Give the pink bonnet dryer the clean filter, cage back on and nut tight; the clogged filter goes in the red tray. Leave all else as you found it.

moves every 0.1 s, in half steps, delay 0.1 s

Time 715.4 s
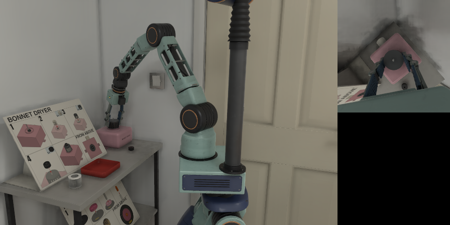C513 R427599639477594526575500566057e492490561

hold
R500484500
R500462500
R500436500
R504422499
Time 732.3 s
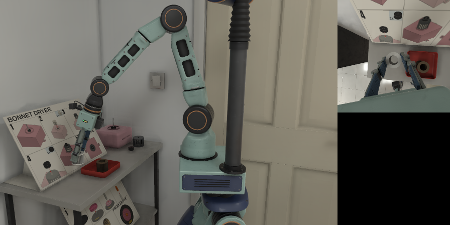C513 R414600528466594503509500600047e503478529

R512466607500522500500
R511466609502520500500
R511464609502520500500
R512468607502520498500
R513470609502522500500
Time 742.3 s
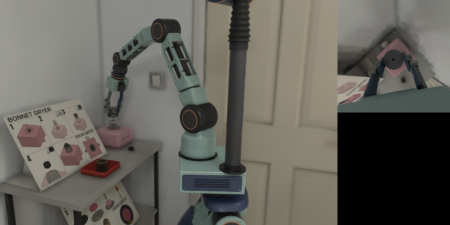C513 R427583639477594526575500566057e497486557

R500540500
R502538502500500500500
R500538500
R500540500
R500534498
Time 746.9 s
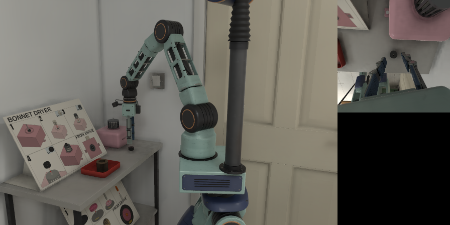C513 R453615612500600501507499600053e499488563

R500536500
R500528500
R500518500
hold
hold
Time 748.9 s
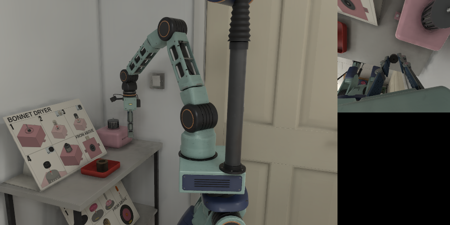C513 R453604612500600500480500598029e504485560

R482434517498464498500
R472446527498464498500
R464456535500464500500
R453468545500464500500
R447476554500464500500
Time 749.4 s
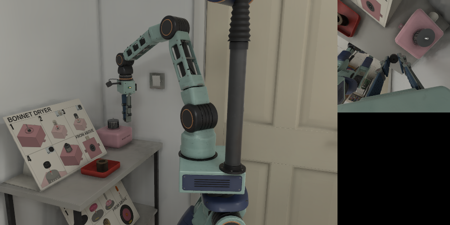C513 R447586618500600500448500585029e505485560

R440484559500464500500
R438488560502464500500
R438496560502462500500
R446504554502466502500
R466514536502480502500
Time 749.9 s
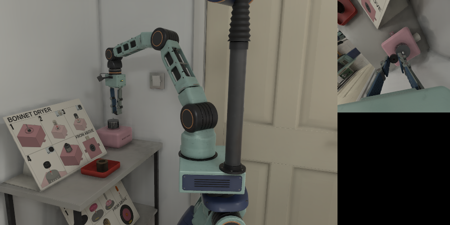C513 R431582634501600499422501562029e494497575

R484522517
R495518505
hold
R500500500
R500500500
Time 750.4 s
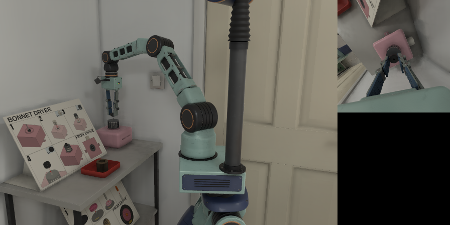C513 R427586639500600500416500555029e490503580

hold
hold
R500506500
R498512502
R498516502
R500514500
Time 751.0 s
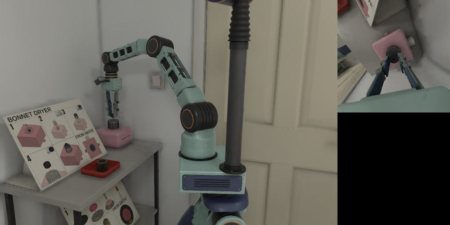C513 R426587639500600500417500555029e490503580

R500514498
R500518500
hold
hold
R500504502500544500500
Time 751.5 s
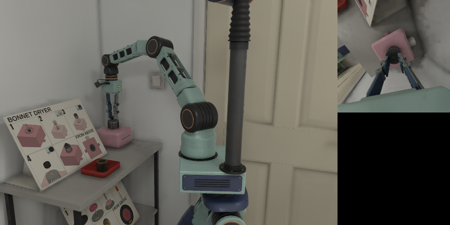C513 R427590639500600500417500555029e490504580

R500504500500588500500
R500504500500606502500
R500504500500606502500e490498490
R500504500500606500500
R500504500500606500500
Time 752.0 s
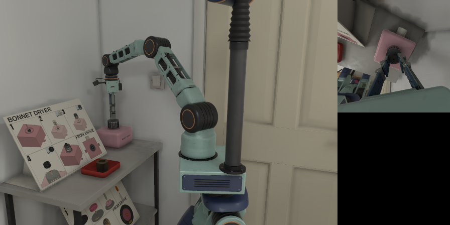C513 R426590639500600500482500598029e487503578

R500504500500606500500
R500504498500606500500
R500504498500606500500
R500504498500606502500
R500504498500606502500
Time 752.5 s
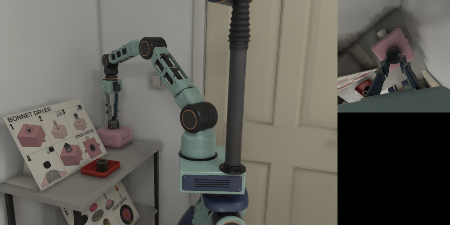C513 R426590639500600500572500570029e483503574

R498504498498608500500
R498504498498608502500
R498504498500606502500
R498504498500606502500
R498504498500606502500
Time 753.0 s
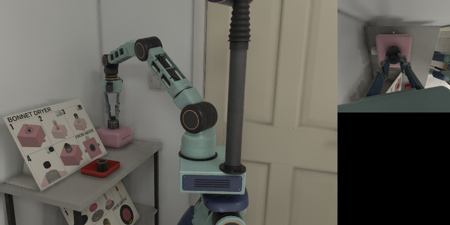C513 R427590639500600500598500478029e479504570

R498504498500608502500
R497504497500606502500
R497504497500608502500
R497504497500608502500
R497504497502606502500
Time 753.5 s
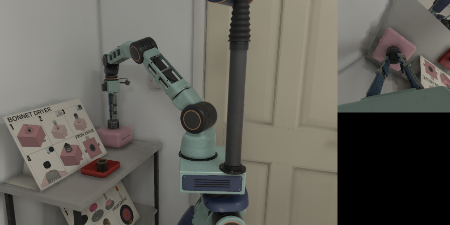C513 R427590639500600500535499406029e474505567

R497504497502606502500
R497504497500606500500
R496504499500600500500
R496504499500564500500
hold
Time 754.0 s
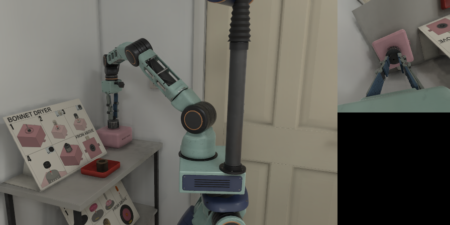C513 R427590639500600500446500416029e470507563

hold
hold
hold
R496504499500494500510
R496504499500456500500
R498502500500414500500
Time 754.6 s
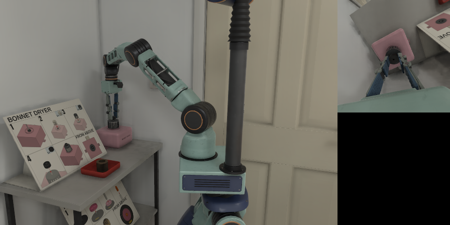C513 R426590639500600500448500415035e469508563

R502498500500394500500
R502498502500390500500
R500498500500390500500
R500500500500392500500
R500500500500392500500
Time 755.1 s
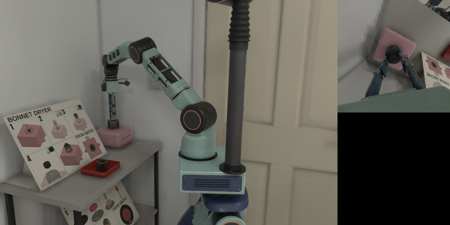C513 R426590639500600500543500410039e473505566

R500500500500390500500
R500498500500390500500
R500498500500390500500e522494519
R500500502500390500500
R502500502500390500500
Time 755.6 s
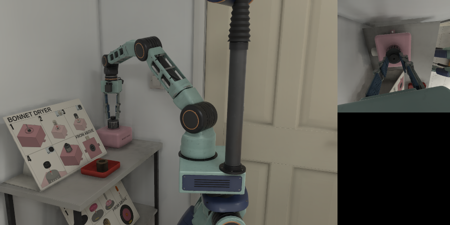C513 R426590639500600500599500490039e478504570

R500500500500390500500
R500498500500392498500
R500498500500390498500
R500500500500390500500
R500500500500390500500
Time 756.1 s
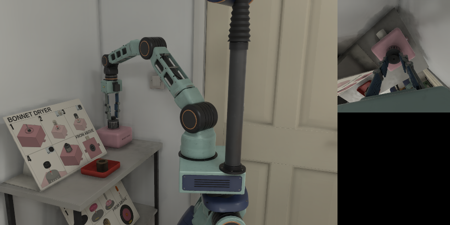C513 R426590639500600500560500580039e483503574

R500500500500390500500
R500500500500392498500
R500500500500390498500
R500500500500392500500
R502500500500392500500
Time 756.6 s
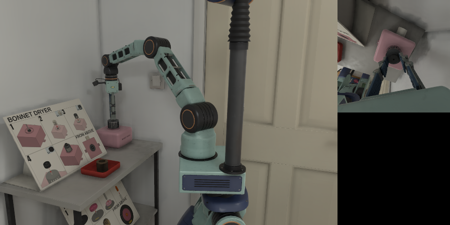C513 R426590639500600500463500593039e487503578

R500500500500390500500
R498500500500390500500
R500500500500392498500
R502500500500392498500
R500500500500390500500
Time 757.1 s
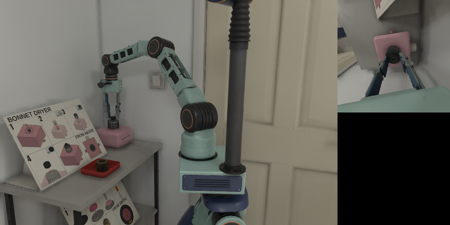C513 R427590639500600500401500516039e491504582

R500500502500398500500
R500500500500436500500
R500500500500484500480
R500500498500542500500e500498500
R500500500500588500500
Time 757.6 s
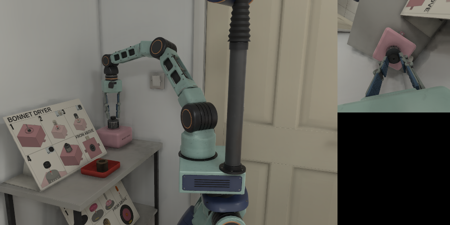C513 R427590639500600500407500463034e494505585

R500500500500608502500
R500500500500610502500
R498500500500610500500
R498500500500610500500
R498500500500610502500
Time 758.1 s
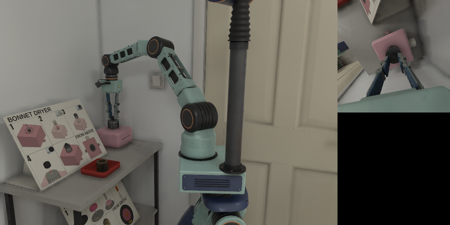C513 R427590639500600500418500558029e491504581

R498500500500608502500
R498500500500610500500
R498500500500610500500
R498500500500610500500
R498500502500610500500
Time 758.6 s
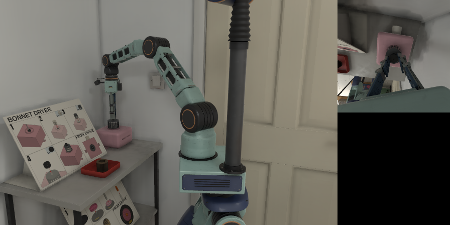C513 R427590639500600500508500600029e486503577

R498500502500608502500
R498500502502610502500
R498500502502610500500
R498500502500610502500
R498500502500610502500
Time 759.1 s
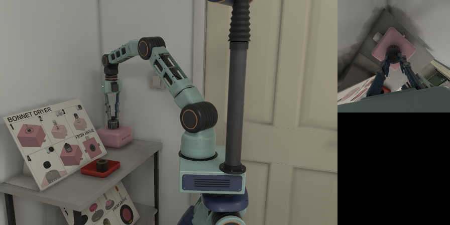C513 R427590639500600500589500545029e482503573

R500500502500610500500
R500500502502612500500
R500500502502608502500
R500500502502608502500
R500500502502610500500
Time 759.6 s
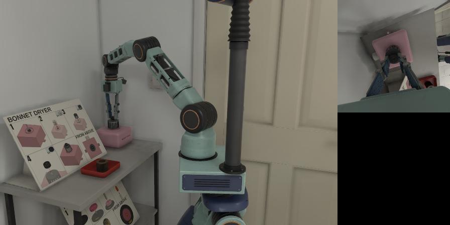C513 R427590639500600499585499447029e477504569

R500500502502610500500
R500500502502608500500
R500500500502608500500
R500500500502610500500
R500500500502610500500
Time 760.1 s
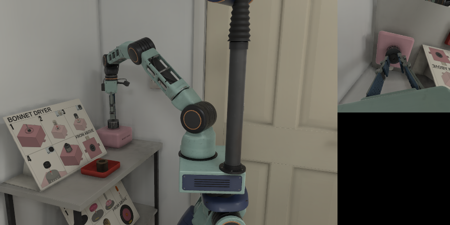C513 R426590639500600499499499400029e472506566

R500500500502602500500
R500500500502564500500
hold
hold
hold
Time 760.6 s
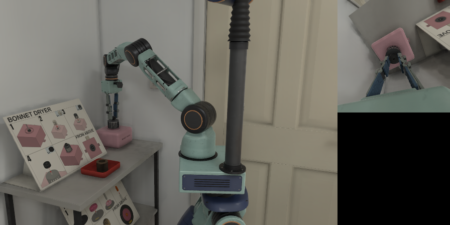C513 R426590639500600500443500418029e469507563

hold
R500500500500492500510
R500500500500454498500
R500500500500414498500
R500500500500396500500
R502500500500392500500
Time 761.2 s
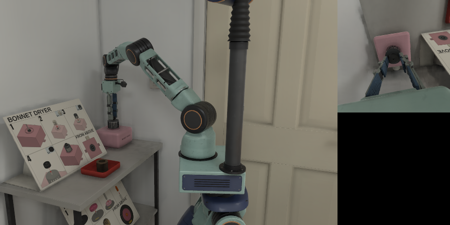C513 R426590639500600500482500402039e471507564

R502500500502390500500
R500500500500390500500
R500498500500390500500
R500498502500392500500
R500500500500392500500
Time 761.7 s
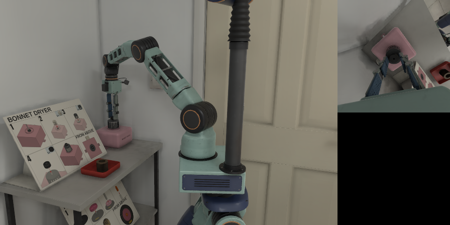C513 R426590639500600500576500435039e475504568

R500502500500392498500
R500500500500390498500
R500500500500392500500e523496517
R500500500500392500500
R500500500500390500500
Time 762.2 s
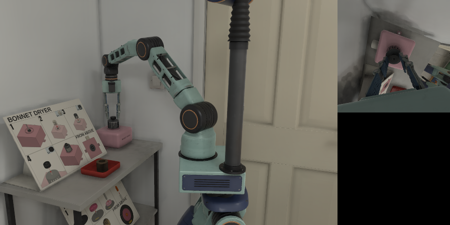C513 R427590639500600500595500530039e480503572

R500498500500390500500
R500500500500392500500
R500500500500392498500
R500500500500390498500
R500500500500390500500
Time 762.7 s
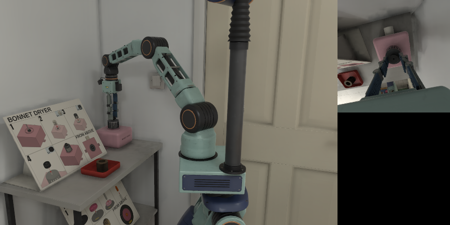C513 R427590639500600500524500597039e485503575

R500500500500390500500
R500500500500392498500
R500500500500390498500
R500500500500390500500
R500500500500390500500
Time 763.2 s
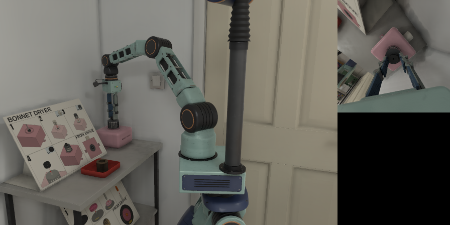C513 R426590639500600500429500570039e489504579

R500502500500390500500
R500502500500392500500
R500500500500390500500
R500500500500398498500
R500500500500436500500
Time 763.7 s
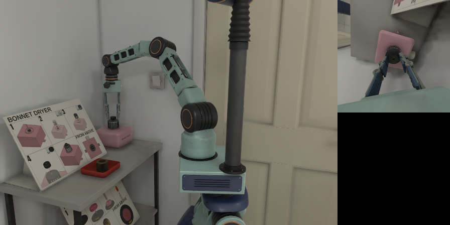C513 R427590639500600500403500476039e493505584

R500500500500484500480
R500500500500542500500
R500500500500588500500e493496492
R500500500500606500500
R500500500500610502500
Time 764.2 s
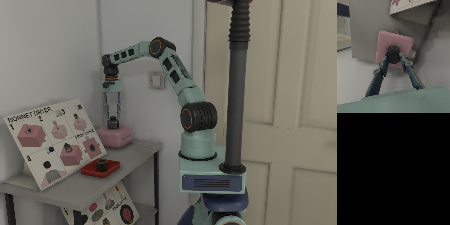C513 R427590639500600500400500500039e493505584

R500500500500610500500
R500500500500608500500
R498500500500608500500
R498500500500610500500
R498500500500610500500
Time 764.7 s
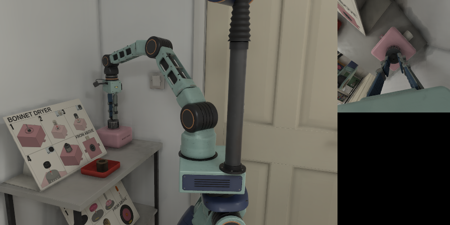C513 R427590639500600500448500586027e489504580

R498500500502604502500
R498498502502578502500
R498498502500552500500
R498498502500540500500
R498498502500536500500
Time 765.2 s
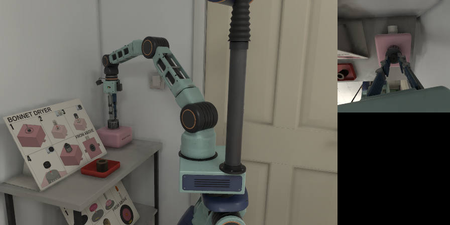C513 R427590639500600500520500598027e486503576

R498498502502534500500
R498498502502540500500
R498498502502566502500
R498500502502594502500
R498500502500608500500
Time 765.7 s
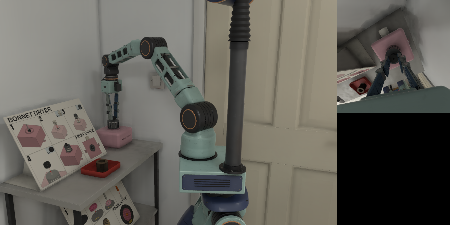C513 R427590639500600500564500577027e484503574

R498500502500610500500
R498500502502610502500
R500500502502610502500
R500500502502610500500
R500500502500610500500
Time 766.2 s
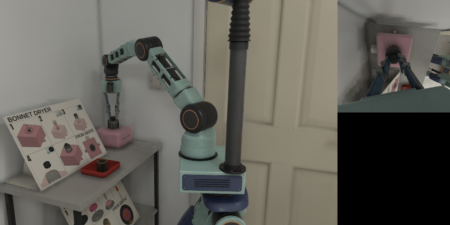C513 R427590639500600500599500485027e479503571

R500500502500610500500
R500500502502610500500
R500500502502608500500
R500500502502610500500
R500500500502610500500
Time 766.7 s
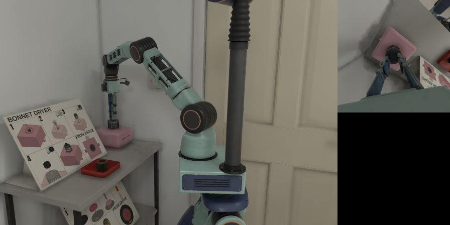C513 R426590639500600499538499408027e474505567

R502500500502608500500
R502500500502610500500
R500500500500602500500
R500500500500564500500
R500500500500522500500
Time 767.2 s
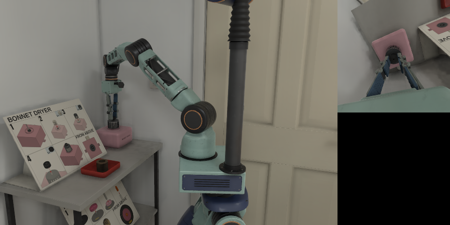C513 R426590639500600500446500416027e469507564

R500500500500504500500
hold
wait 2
R500500500500492500512
R500500500500454500500
R500500500500414500500
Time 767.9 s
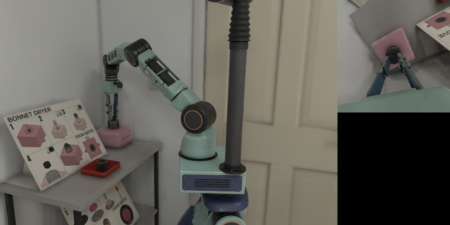C513 R426590639500600500445500417027e469508563

R502500500500396500500
R500498500500392500500
R500498500500390500500
R500500500500390500500
R502500500500392500500
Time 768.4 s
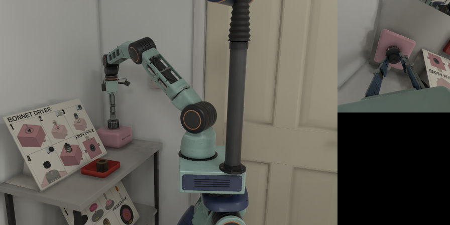C513 R426590639500600500534500406039e473505567

R500500500500390500500
R500500500500390500500
R500500500500392500500e523494517
R500500500500392500500
R500500500500392500500
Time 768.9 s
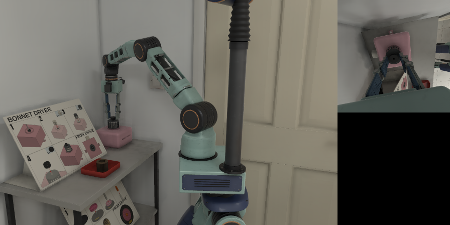C513 R427590639500600500598500480039e479504570

R498500500500392500500
R500500500500392500500
R500498500500390500500
R500500500500390500500
R500500500500390500500
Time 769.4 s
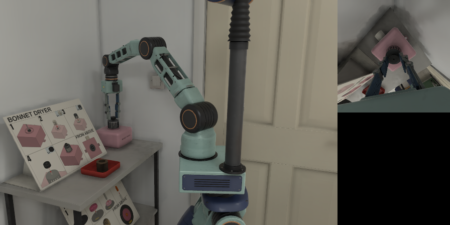C513 R427590639500600500568500573039e483503574

R500500500500390498500
R500500500502392498500
R500500500500392500500
R502500500500390500500
R500500502500390500500
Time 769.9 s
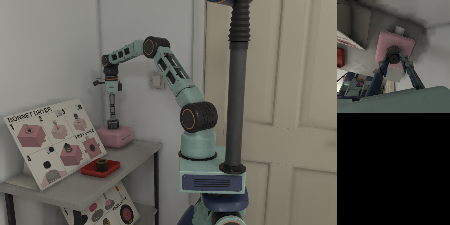C513 R426590639500600500473500596039e487503578

R498500500500390500500
R500500500500390500500
R502502500500390498500
R500502500500392498500
R498500500500390500500
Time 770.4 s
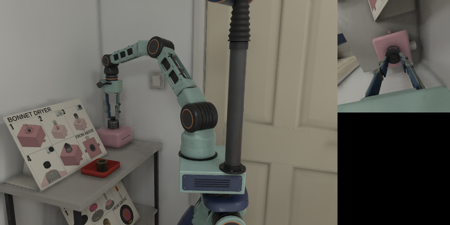C513 R427590639500600500403500526039e491504582

R500498500500398500500
R502500500500436500500
R500502500500486500480
R500502500500542500500e500498498
R500500498500588502500
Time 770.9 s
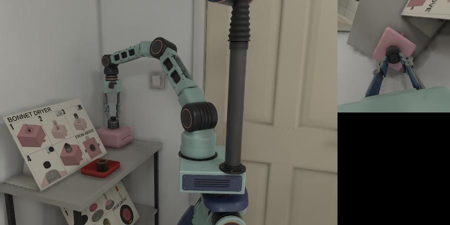C513 R427590639500600500409500460037e494505585

R500498500500606502500
R500498500500608500500
R498498500500610500500
R498498500500610500500
R498498500500610500500
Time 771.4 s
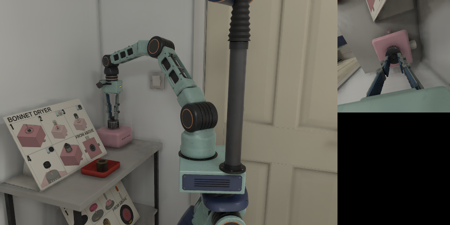C513 R427590639500600500413500549027e491504581

R498498500500610500490
R498498500500608500500
R498498500500610502500
R498498502500610502500
R498498502500610502500
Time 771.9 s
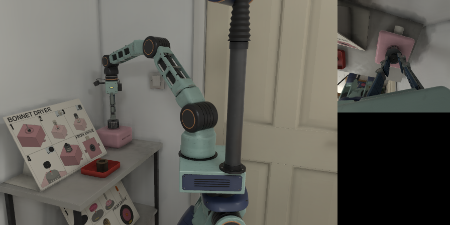C513 R427591639500600500497500600027e486503577

R498498502500610502500
R498498502500610502500
R498498502500610502500
R498498502502610500500
R498498502502608500500
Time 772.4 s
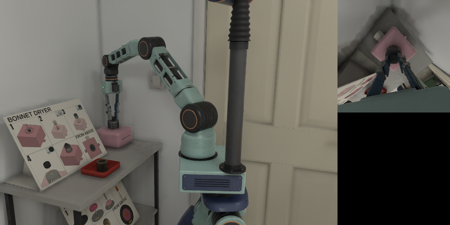C513 R427591639500600500584500554027e482503573

R500498502502608502500
R500498502502610502500
R500498502502610500500
R500498502502610500500
R500498502502610502500
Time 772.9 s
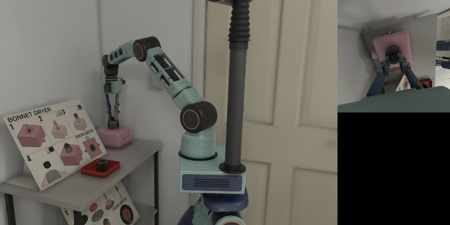C513 R427591639500600500590499456027e477504569

R500498502502610502500
R500498502502610500500
R500498500502608500500
R502498500502608500500
R502498500502610500500e490504490
